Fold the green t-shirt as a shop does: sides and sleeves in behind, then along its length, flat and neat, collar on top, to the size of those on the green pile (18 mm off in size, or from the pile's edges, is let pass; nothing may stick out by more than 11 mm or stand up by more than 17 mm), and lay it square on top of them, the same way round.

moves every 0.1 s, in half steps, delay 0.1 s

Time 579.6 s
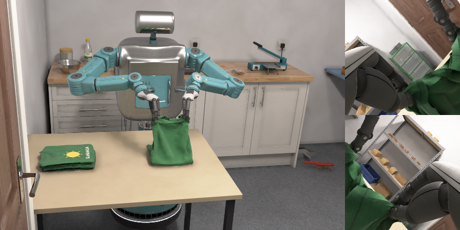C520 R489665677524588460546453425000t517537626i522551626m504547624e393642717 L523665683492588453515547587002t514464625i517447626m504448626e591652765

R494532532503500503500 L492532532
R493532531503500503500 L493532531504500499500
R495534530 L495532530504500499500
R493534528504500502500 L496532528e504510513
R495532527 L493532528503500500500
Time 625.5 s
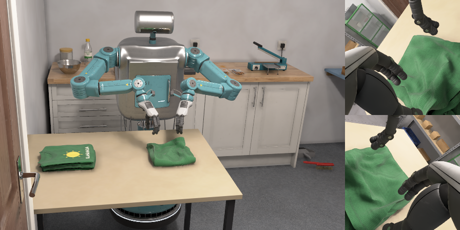C520 R485688696502600498555497417055t515512624i521582625m504582625e397645717 L519687702500600497519503598055t515488624i521418625m504418625e587653763

R513500493500514500500t500492500i500507500m500507500 L518498508500502500500t500508500i500493500m500493500
R517500492500520500500t500487500i500512500m500512500 L526496511500504500500t500507500i500493500
R516500491500522500500t500484500i500515500m500516500 L531496510
R517502489499524499500t500483499i500516499m500517500 L533496513501504501500
R520502489500526497500m500512500 L536496513503504500500
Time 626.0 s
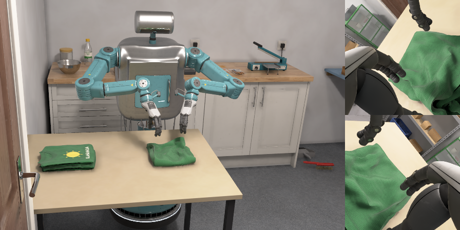C520 R488688694501600497540497409091t515494624i521600625m504600625e404647716 L526686704499600497522503598069t515495624i521411625m504411625e593651768

R523502490500528497500i500506499 L539496516501504499500
R522502488500530500500 L542494516500504500500
R522504488500532500500 L545494516500504500500
R523506490499534499500 L546494517501504499500
R523506490499534499500e552504501 L546494517503506500500
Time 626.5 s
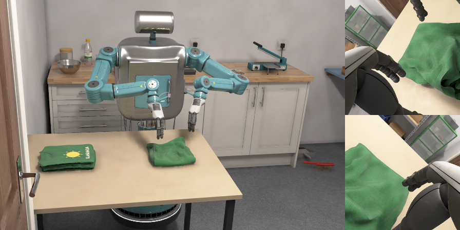C520 R494689691502600497514497401096t515488623i521605625m504606625e416649715 L537685708500600498525502597069t515495624i521411625m504411625e600648778

R522508488499536499500e554502502 L546494517501506501500
R522508488500536500500 L549494517500504500500
R522510488501538499500 L547496519501504499500
R522510488500538497500 L545494516503506500500
R520512489499538499500 L542494516
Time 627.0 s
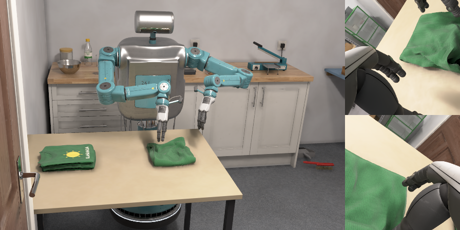C520 R500691688502600497480497402096t515488623i521604625m504606625e431651717 L549684713500600499530501595069t515495624i521411625m504411625e607642789

R519510491499538499500 L540496514500504500500
R517510492499540499500 L538496514500504500500
R514514492499540499500 L535496511500504500500
R514516492500538500500e549490512 L532496511501504499500
R512514495501536499500e545480507 L529496511
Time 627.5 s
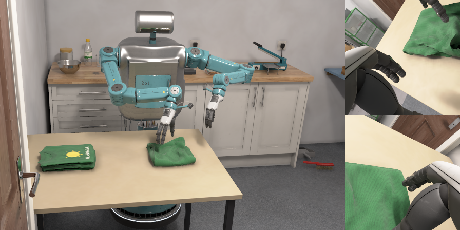C520 R504694685502600496447497415096t515488623i521604625m504606625e444652720 L559682716500600500533500594069t515495624i521411625m504411625e610637797

R512512495499536499500e544476509 L524496508500502500500
R509514495499532499500e539480510 L513498505
R509516495499526499500e534482510
R507518496500518500500e525488509
R506520497500512500500e521494511
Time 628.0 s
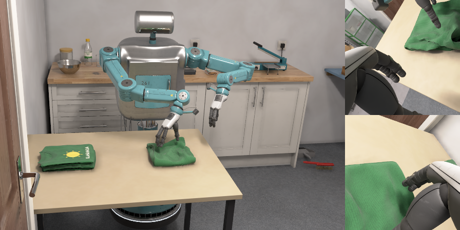C520 R506698684502600495427498432096t515488623i521604625m504606625e454647723 L562682717500600500534500594069t515495624i521411625m504411625e611636800

R506524497500508500500e517500509
R506526497500506500500e514500509
R503526497500506500500e514500509
R503524497499506499500e512500510
R503522500
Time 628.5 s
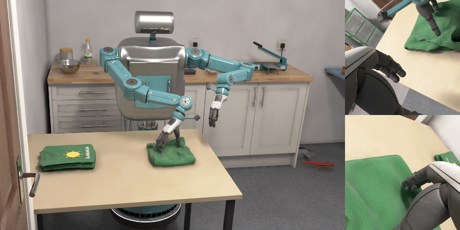C520 R507705683501600495423498437096t515488623i521604625m504606625e458647725 L562682717500600500534500594069t515495624i521411625m504411625e611636800

R503520500500504500500
R501512499
hold
hold
hold
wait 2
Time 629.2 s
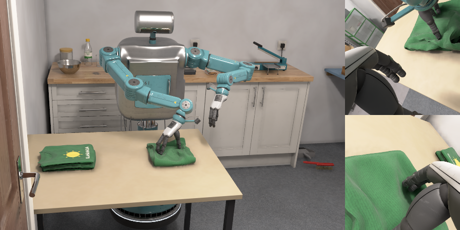C520 R508707683501600495422498438096t515488623i521604625m504606625e460647727 L562682717500600500534500594069t515495624i521411625m504411625e611636800

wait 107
R500504500
R500506500
R500508500
R500508500
hold
hold
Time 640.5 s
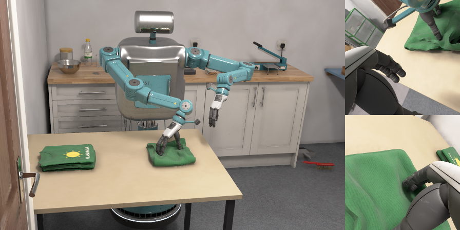C520 R508709683501600495422498438096t515488623i521605625m504606625e460648727 L562682717500600500534500594069t515495624i521411625m504411625e611636800

hold
Rt501500500
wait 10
Rt500500499
hold
hold
hold
Rt500501501
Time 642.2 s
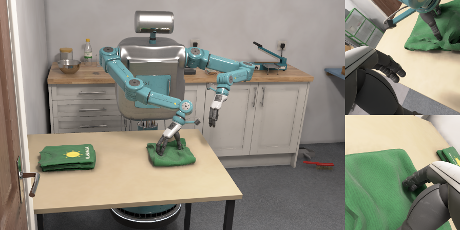C520 R508709683501600495422498438096t515488622i521605625m504606625e460648727 L562682717500600500534500594069t515495624i521411625m504411625e611636800

hold
Rt500501501
Rt500500501
hold
hold
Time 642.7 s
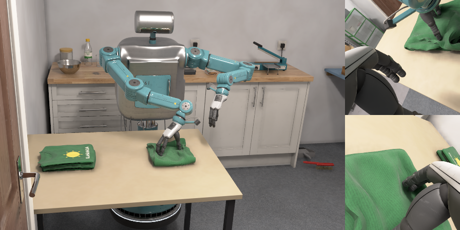C520 R508709683501600495422498438096t515488623i521605625m504606625e460648727 L562682717500600500534500594069t515495624i521411625m504411625e611636800

hold
Rt500499500
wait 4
R500502500501490501500
R499504499503482500500
R497504497503476500500t499500500
R500502497501476501500
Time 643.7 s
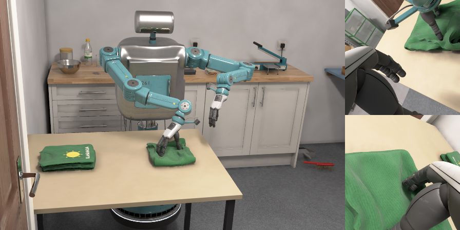C520 R508709683501600496429498430096t516487623i521605625m504606625e457649725 L562682717500600500534500594069t515495624i521411625m504411625e611636800

R500502497501474501500
R500502497501474501500
R497500497501474501500
R497500497501472501500
R500502497503472503500i500502499
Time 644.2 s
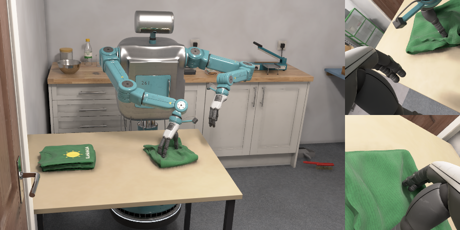C520 R507709683501600497447498415096t515487623i521605625m504606625e450649722 L562682717500600500534500594069t515495624i521411625m504411625e611636800

R500502497503472503500e478490485
R500500497501470501500t500501500m501500500
R499500499501470501500
R499502499503470503500
R500502497501472501500i501505499
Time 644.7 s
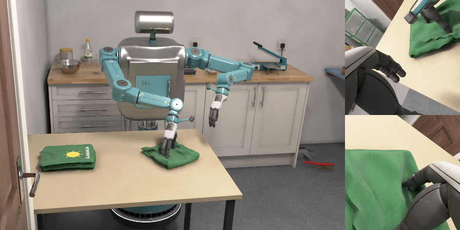C520 R507710682498600499471499404096t515488623i521603625m505606625e444647718 L562682717500600500534500594069t515495624i521411625m504411625e611636800

R500500497501482501500i501505498
R499500499500492500500
hold
hold
Ri500499501m500501500
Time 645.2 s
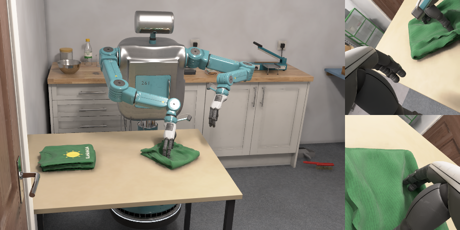C520 R507709682498600499480498402096t516488623i522608623m505606625e442647718 L562682717500600500534500594069t515495624i521411625m504411625e611636800

hold
Rm499500500
hold
Ri500499500
Rt499501499
hold
Rt499502499
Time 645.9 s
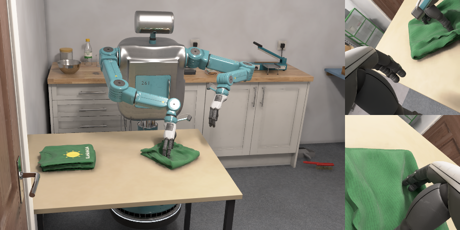C520 R507710682498600499479499402096t515489622i521606624m504606625e442647718 L562682717500600500534500594069t515495624i521411625m504411625e611636800

Rt500502500
Rt500503501
hold
hold
Rm501500499
Rt501501500
hold
hold
hold
Rm500500501
hold
hold
hold
Rm499500500
hold
hold
hold
hold
hold
hold
hold
Rm501500500
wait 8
Rm499500500
hold
hold
hold
hold
hold
hold
Rm501500500
hold
hold
hold
hold
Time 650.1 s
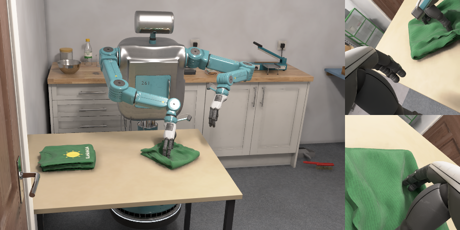C520 R507710682498600499479499402096t516492623i522606624m504606625e442647718 L562682717500600500534500594069t515495624i521411625m504411625e611636800

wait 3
R500502500501490501500
R500502500500480503500m499500500
R499500499500474503500
R499500499500474503500
R500500497501472501500
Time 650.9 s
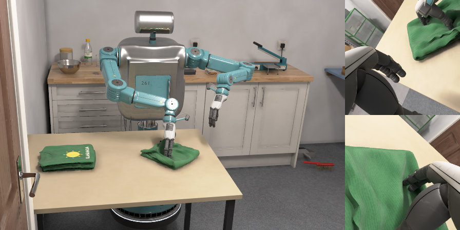C520 R507709682496600498495498400096t516492623i521606624m503606625e438646716 L562682717500600500534500594069t515495624i521411625m504411625e611636800

R500502497501472501500
R499502499500472503500m501501500e481488491
R499502499500470503500
R500500500500470503500
R499500499500470503500
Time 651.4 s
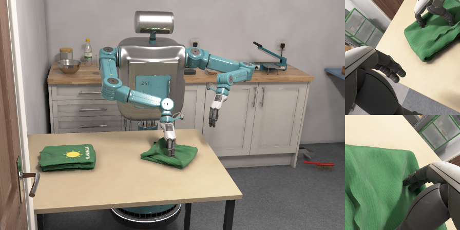C520 R507710681495600497521499402096t516492623i521606624m504607625e433644714 L562682717500600500534500594069t515495624i521411625m504411625e611636800

R499500499498468504500
R499502499498466504500i499500500
R499500499500466503500m500499500
R499500499500466503500t499500500i500499500
R499500499499466501500e480486494
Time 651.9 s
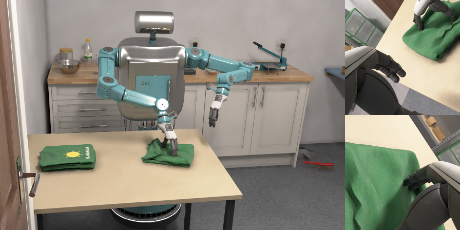C520 R506709681493600494549499413096t516492623i521606624m504606625e427642713 L562682717500600500534500594069t515495624i521411625m504411625e611636800

R499502501497466503500
R497500500497466503500
R499500499497464503500
R497500497499464501500
R497502500499464501500
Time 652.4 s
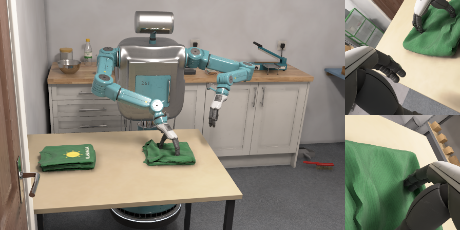C520 R506710680493599490574498433096t516492623i521605624m504606625e422639712 L562682717500600500534500594069t515495624i521411625m504411625e611636800

R497500500497464503500
R499500499497464503500
R499502499497464503500i500499500e494478497
R496502498499464501500i500498501
R496500498497464500500i500496501
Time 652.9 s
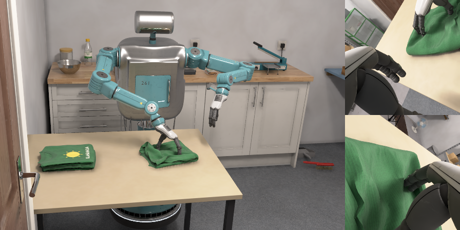C520 R505710680495599485592499460096t516492623i521605624m504606625e420635711 L562682717500600500534500594069t515495624i521411625m504411625e611636800

R496502498496464501500i500494502
R496500498496464501500i500494502m500501500
R497500500496464501500i500494502
R496502498496464501500i500495501
R497502497497466500500
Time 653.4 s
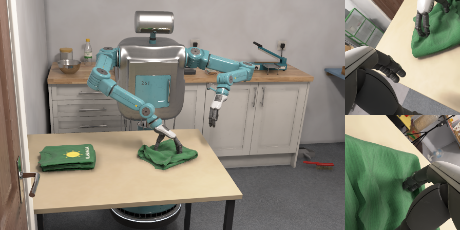C520 R505710680500598480600498491095t516492623i521597626m504606625e419632711 L562682717500600500534500594069t515495624i521411625m504411625e611636800

R497502497497466500500
R497500500497464500500
R497500500497464500500i501499500
R497502500497466500500
R497502500496468498500i500498501
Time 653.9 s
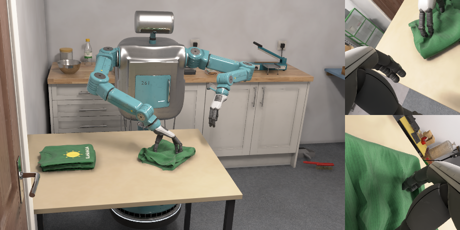C520 R504709679507598479598498521094t516492623i521596626m504606625e418639712 L562682717500600500534500594069t515495624i521411625m504411625e611636800

R497500500496468498500i500497501
R497500497496468498500i500498500
R497502497497468500500i500499500
R497502497497470500500i500501500e518506502
R497500497496472498500
